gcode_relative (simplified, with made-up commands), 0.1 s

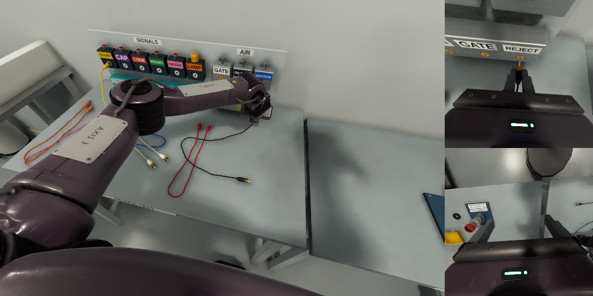R 343 -384 381, 0 0 -100, 0 100 0, 110. L 729 24 60, 65 0 -76, 0 -100 0, 12. Base. Head 14 52. Camera 128 17 583, 60 15 -79, 24 -97 0

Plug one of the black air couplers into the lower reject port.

T1 G91 G1 X0.1 Y-0.3 Z-0.1
T2 G91 G1 X2.6 Y-0.3 Z-0.4 A0.0 B0.0 C0.0 S0.5
